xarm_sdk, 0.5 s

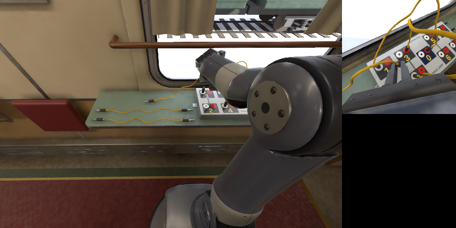R 534 -61 111, 45 -42 -79, -33 -90 29, 12. Base. Head 0 50. Camera 18 153 521, 65 0 -76, 0 -100 0
arm.set_servo_cartesian([533.9, -61.4, 110.6, 159.7, -33.1, -8.7])
arm.set_gripper_position(96)
base.move(0.0, 0.0, 0.0)
head.move(0.0, 49.6)

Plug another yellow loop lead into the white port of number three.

arm.set_servo_cartesian([558.6, -92.7, 109.2, 175.1, -35.8, -34.6])
arm.set_gripper_position(1)
